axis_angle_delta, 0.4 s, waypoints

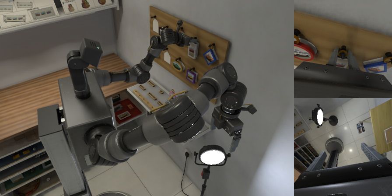R 502 -381 519, 0 0 -100, 0 -100 0, 110. L 764 292 581, 92 19 -34, 20 -98 0, 29. Base. Camera 29 -828 1209, 27 72 -63, 93 -37 -3

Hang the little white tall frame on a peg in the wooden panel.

right position: 0.0 0.0 0.0
left position: 0.0 0.0 0.0; rotation: 0.00 0.97 0.24 0.1; gripper: 4.3
base: 0.0 0.0 0.0
